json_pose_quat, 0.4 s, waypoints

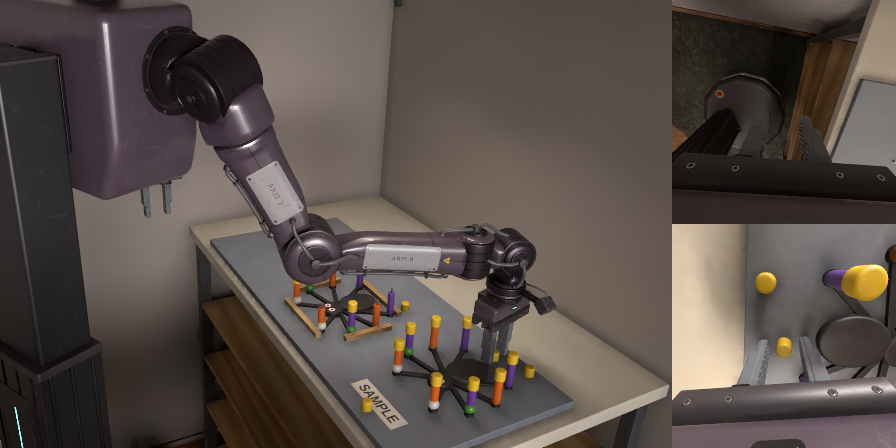R 453 -544 31, 0 0 -100, -98 22 0, 34. L 334 239 137, 0 0 -100, 93 -36 0, 34. Base. Camera -590 -898 745, 75 52 -40, 59 -81 4
{"right": {"position": [0.453, -0.544, 0.031], "rotation": [0.002, -0.625, 0.781, 0.000], "gripper": 0.034}, "left": {"position": [0.334, 0.239, 0.137], "rotation": [0.000, -0.825, -0.565, -0.002], "gripper": 0.034}, "base": [0.000, 0.000, 0.000]}

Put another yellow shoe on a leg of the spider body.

{"right": {"position": [0.453, -0.544, 0.032], "gripper": 0.000}}
